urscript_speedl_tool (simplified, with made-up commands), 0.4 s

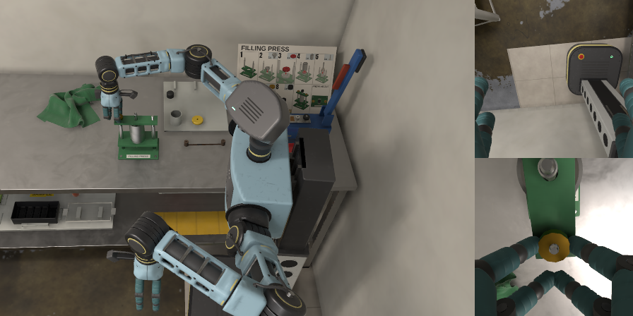R -319 1262 1179, 1 100 0, 3 0 -100, 20, tips 18 -18 131, 19 19 131, -19 5 130, -19 -5 130. L -95 1059 468, 0 100 0, 2 0 100, 112, tips 19 66 131, 19 -66 131, -19 -66 131, -19 66 131. Base. Camera 1450, 8 78 63, 99 -10 0

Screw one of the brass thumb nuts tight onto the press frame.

right: speedl(in_tool([0.001, -0.013, 0.000, -0.01, 0.00, 0.66]), a=5)
right: rq_move(245)
right: set_thumb([0.000, 0.018, -0.013])
right: set_index([0.000, -0.027, -0.024])
right: set_middle([0.000, -0.022, -0.024])
right: set_ring([0.000, 0.022, -0.024])
left: speedl(in_tool([0.000, 0.000, 0.000, 0.00, 0.00, 0.00]), a=5)
left: rq_move(0)
left: set_thumb([0.000, 0.000, 0.000])
left: set_index([0.000, 0.000, 0.000])
left: set_middle([0.000, 0.000, 0.000])
left: set_ring([0.000, 0.000, 0.000])
set_base([0.000, 0.000, 0.000])
